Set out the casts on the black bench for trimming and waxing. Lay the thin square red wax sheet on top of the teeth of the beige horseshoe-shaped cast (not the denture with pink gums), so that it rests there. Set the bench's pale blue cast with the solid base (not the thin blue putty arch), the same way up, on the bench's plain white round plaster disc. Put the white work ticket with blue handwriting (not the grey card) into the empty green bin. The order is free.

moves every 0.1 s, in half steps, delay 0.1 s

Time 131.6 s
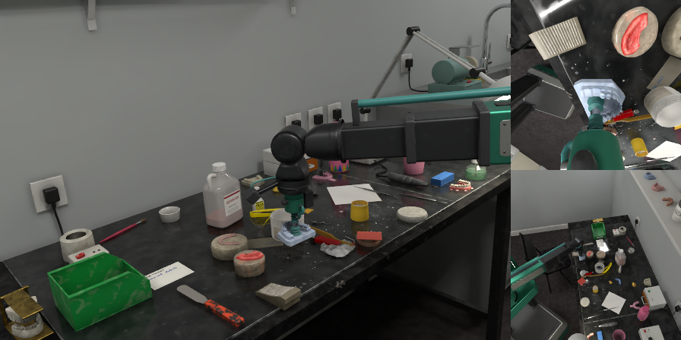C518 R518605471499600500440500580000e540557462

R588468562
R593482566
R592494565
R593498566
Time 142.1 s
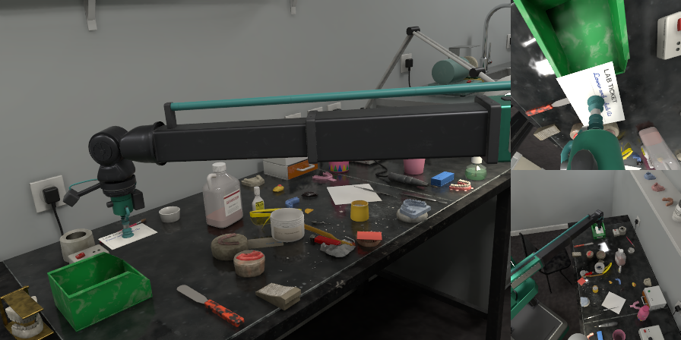C518 R427599465500600500441500581000e452551460

R446504458
R459506469
R474506481
R488504490
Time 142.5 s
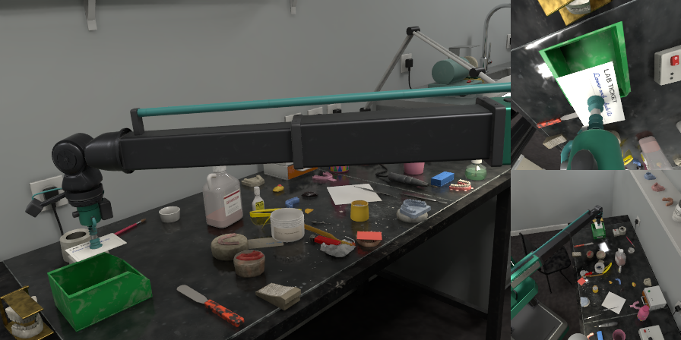C518 R415600457500600500441500581000e440551453

R495502496
R498502499
hold
hold
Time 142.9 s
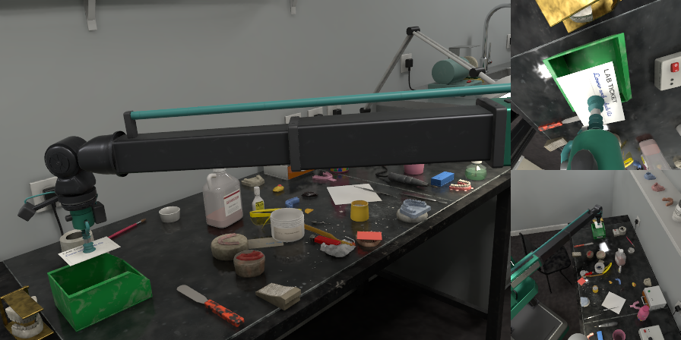C518 R413601455500600500441500581000e438552451

hold
R503514503
R505532504
R506548502
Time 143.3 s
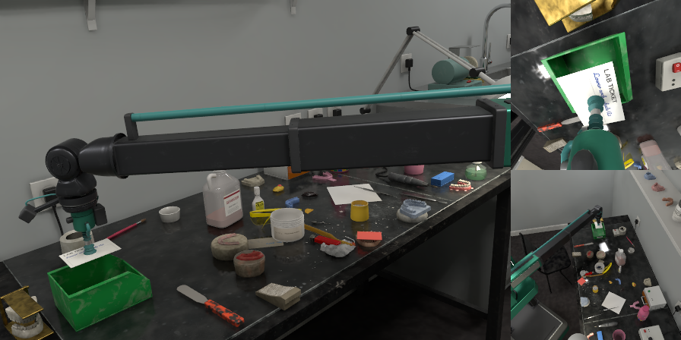C518 R414603455500600500441500581000e438553452

R506558502
R506568502
R503572503
R502568501
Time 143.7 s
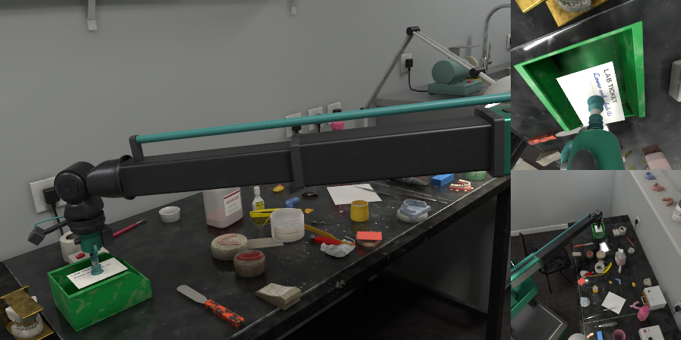C518 R415615456500600500441500581000e439563452

R500558500
R501546498
R501536498
R500524500
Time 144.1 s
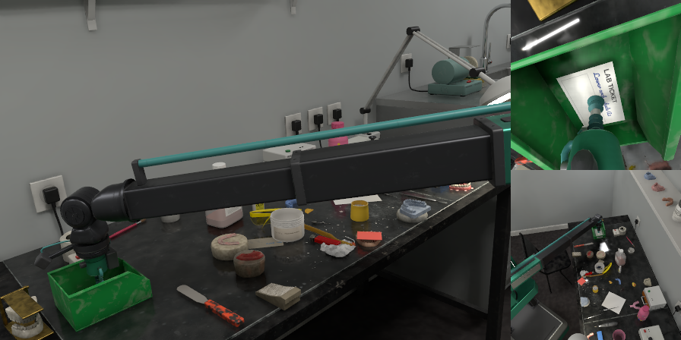C518 R415627456500600500441500581000e439575452

R500514500
R500506500
hold
hold
R500500500500500500530
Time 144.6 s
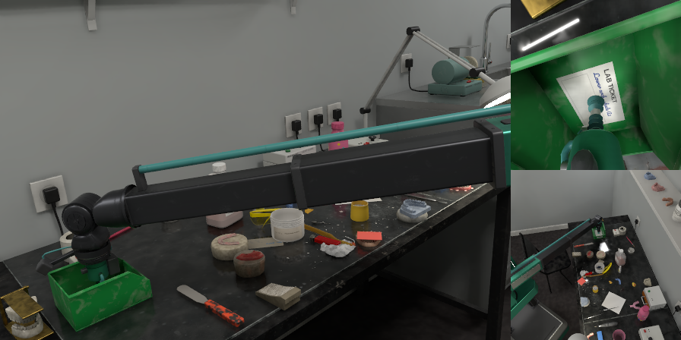C518 R415629456500600500441500581000e439578452

R500498500
R500492500
R500484500
R500474500
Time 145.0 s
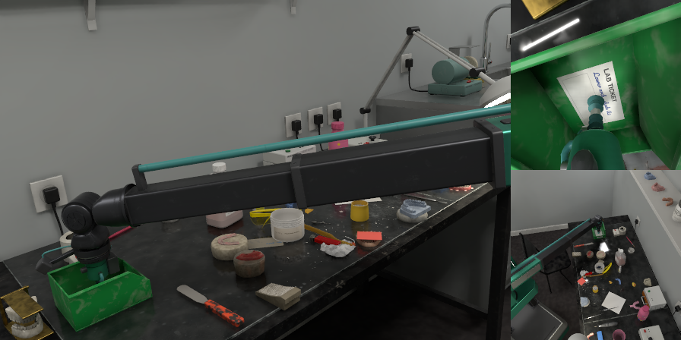C518 R415628456500600500441500581040e439577452

R500462500
R502446501
R502430501
R500418500
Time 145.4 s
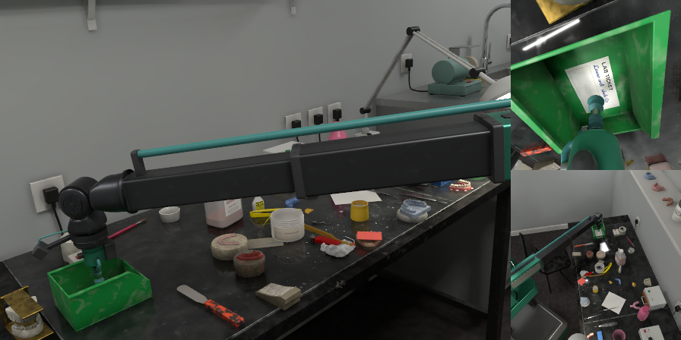C518 R415619456500600500441500581040e440570452

R500406500
R501406498
R500410500
R500426500
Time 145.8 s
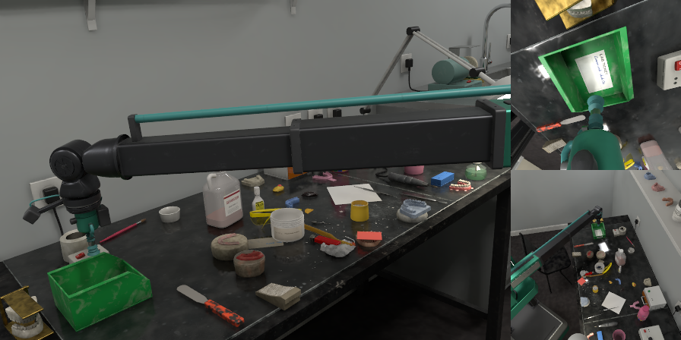C518 R415600456500600500441500581040e440554452

R500438500
R500456500
R500470500
R500486500
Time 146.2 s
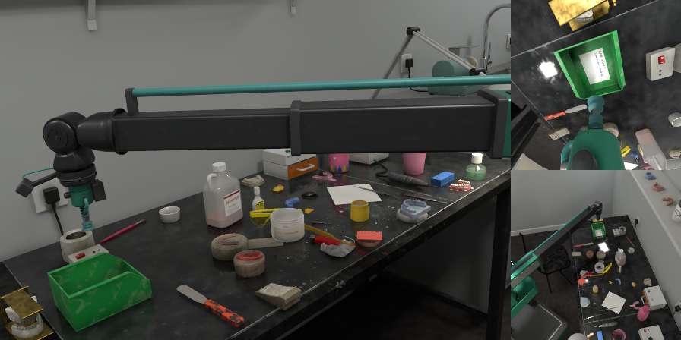C518 R415589456500600500441500581040e440542452

hold
hold
hold
hold
